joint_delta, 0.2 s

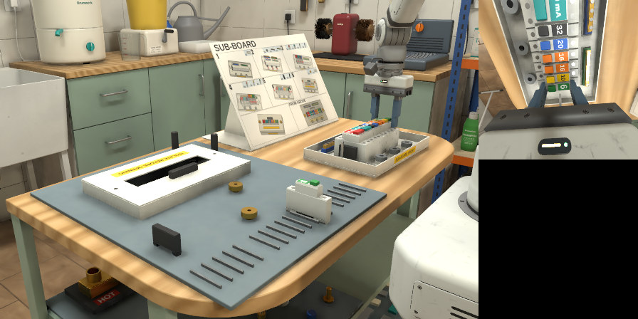R joints 48 42 93 0 45 -136, 451 -435 69, 0 0 -100, 100 -4 0, 44. Torso joints 506. Base. Camera -10 674 373, 62 -71 -34, -76 -65 -1

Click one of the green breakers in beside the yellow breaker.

R500499500500501501518 B500500500
